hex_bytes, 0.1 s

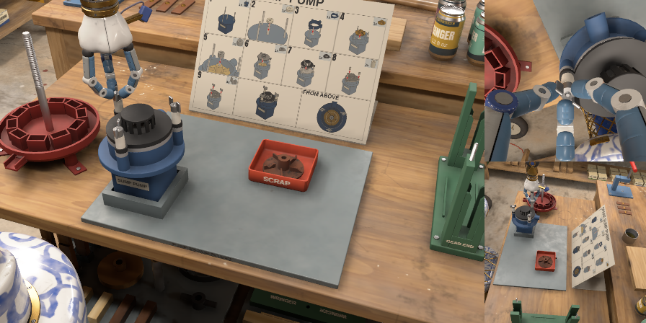R -227 519 864, 0 100 0, 33 0 -94, 12, tips 0 -15 146, 15 7 146, -9 5 144. Base. Camera 1530, 0 62 79, 100 -1 0

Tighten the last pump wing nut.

7EA7FE7FE7FB7FE7F1FFF8007E98088178188137E3808807800800800
